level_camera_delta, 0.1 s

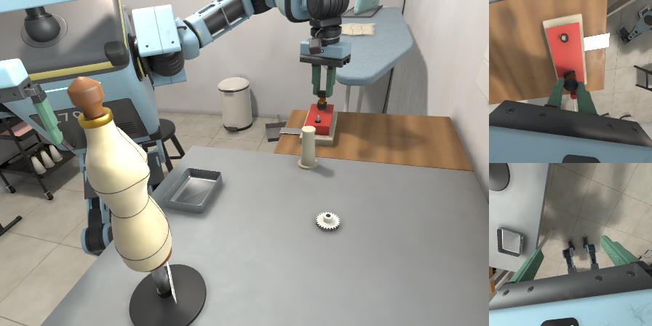R -388 218 427, 0 100 0, -97 0 -23, 110. L 172 314 762, 0 100 1, -76 -1 65, 25. Base. Camera 410, -5 56 83, 100 10 0

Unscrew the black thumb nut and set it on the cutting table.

R500500499 L500500498500445500496 B500500500
